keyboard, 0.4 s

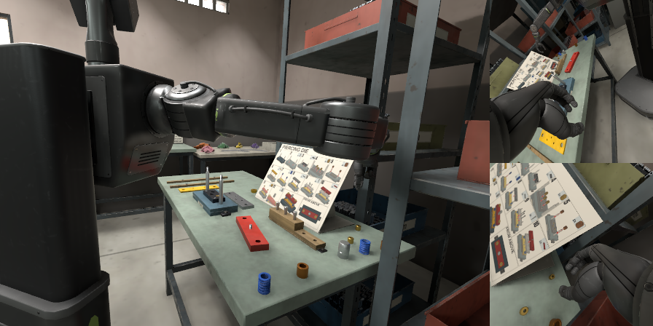R 374 191 734, -1 100 0, 47 1 88, 28, tips 12 19 104, 20 60 105, 5 60 105, -8 33 56, -18 33 50. L -461 142 989, 2 100 2, -93 1 37, 28, tips 13 -19 104, 21 -59 106, 5 -60 106, -8 -34 56, -18 -33 50. Base. Camera 372, 1 18 98, 100 -4 0

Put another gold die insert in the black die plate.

R> d30 f73 w30 e1
